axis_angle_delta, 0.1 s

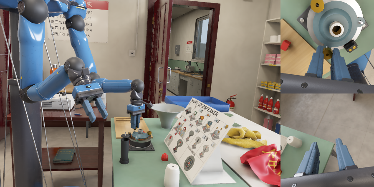R 431 -421 276, 57 -45 -69, -69 -71 -11, 35. L 505 24 98, -1 0 -100, -59 -81 0, 19. Base. Camera 641 -1115 493, -10 98 -18, 99 11 5

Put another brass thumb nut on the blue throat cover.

right position: 0.0 0.0 0.0
left position: 0.0 0.0 -0.6; rotation: 0.21 -0.58 0.79 0.6; gripper: 1.0
base: 0.0 0.0 0.0
